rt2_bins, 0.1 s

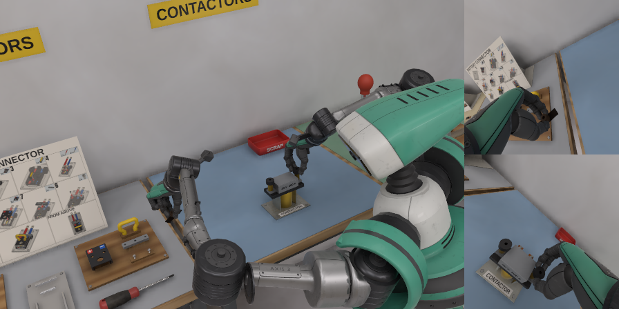R 478 -182 119, 0 1 -100, 94 -33 0, 18, tips 14 30 124, 24 63 125, 7 63 125, -10 40 60, -21 39 54. L 674 179 122, 0 0 -100, -100 7 0, 8, tips 15 -35 125, 23 -59 125, 6 -57 125, -10 -43 56, -22 -42 51. Base. Camera -110 856 896, 54 -67 -51, -81 -58 -9

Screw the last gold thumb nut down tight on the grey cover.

0 128 128 128 127 129 87 246 128 128 128 128 128 128 128 128 128 128 128 128 128 128 128 128 128 128 128 128 128 255 128 128 128 128 128 128 128 128 128 128 128 128 128 128 128 128 128 128
